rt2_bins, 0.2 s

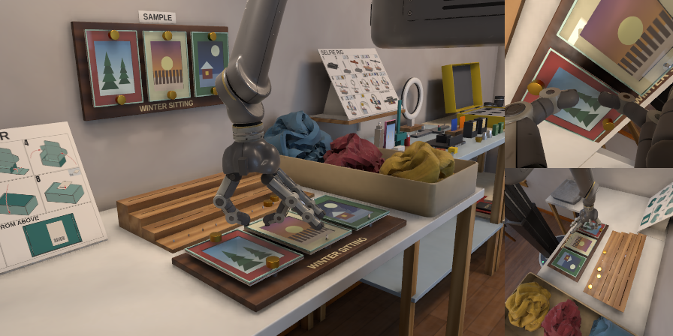R 425 -27 76, -5 -4 -100, -95 -29 6, 26, tips 0 -26 158, 30 123 159, 0 23 160, -30 124 157. Camera 16 666 401, 50 -83 -25, -86 -51 -3

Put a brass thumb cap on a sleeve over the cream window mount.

0 146 110 128 125 130 177 212 128 128 128 128 128 128 128 128 128 128 128 128
